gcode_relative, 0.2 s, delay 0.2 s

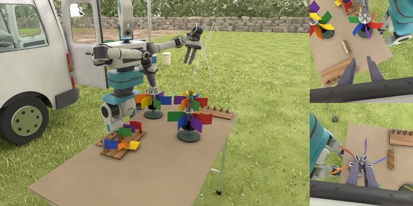R 326 23 1036, -9 42 -91, 98 21 0, 16. L 399 341 1159, -3 -42 -91, -100 5 1, 38. Base. Camera 1439 -1085 1527, -65 66 -38, 71 70 -1

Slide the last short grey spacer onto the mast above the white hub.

T1 G91 G1 X-0.1 Y0.0 Z-0.5 A0.0 B0.0 C0.0 S31.4
